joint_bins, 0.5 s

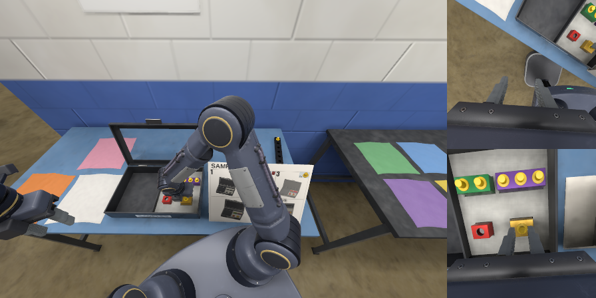R joints -39 47 -1 111 -43 38 100, 383 15 94, 17 -8 -98, -42 -91 0, 22. L joints 16 -9 10 107 -19 80 -3, 316 323 331, 0 0 -100, 1 -100 0, 50. Torso joints 590. Base. Head -24 49. Camera 43 -30 751, 60 -27 -75, -41 -91 0

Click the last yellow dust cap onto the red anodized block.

132 89 144 112 155 179 94 65 128 128 128 128 128 128 128 115 128 128 128 128 128 128
